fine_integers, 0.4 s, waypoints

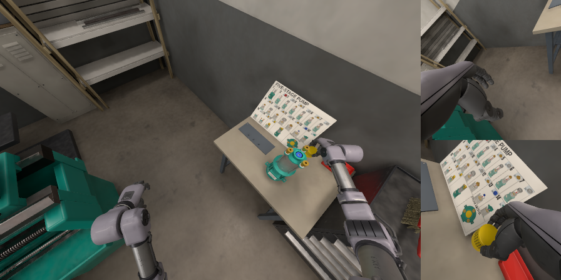R 485 -653 897, 0 -1 -100, 92 -38 0, 48, tips 14 16 124, 23 79 125, 5 78 125, -12 43 56, -28 40 51. L 346 262 984, -1 6 -100, -100 2 1, 60, tips 15 -10 125, 24 -84 126, 5 -84 125, -14 -85 122, -36 -84 109. Base. Camera 225 -9 1643, 48 -7 -87, -14 -99 0
48478,-65349,89657,26096,17448,-94,4767,1448,1591,12430,2337,7875,12534,500,7841,12511,-1175,4260,5574,-2777,4023,5063,34610,26224,98412,-21775,22222,768,5951,1523,-966,12469,2387,-8418,12575,500,-8416,12512,-1417,-8484,12157,-3588,-8430,10940,0,0,0

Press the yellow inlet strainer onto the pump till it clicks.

49895,-62026,95766,26514,16905,11,3281,1749,4572,11684,2236,6317,12232,500,6432,12110,-1165,4265,5566,-2750,4010,5090,34633,26218,98419,-21771,22216,764,5977,1527,-936,12469,2361,-8439,12575,500,-8420,12508,-1443,-8464,12156,-3553,-8441,10937,-1,-6,3
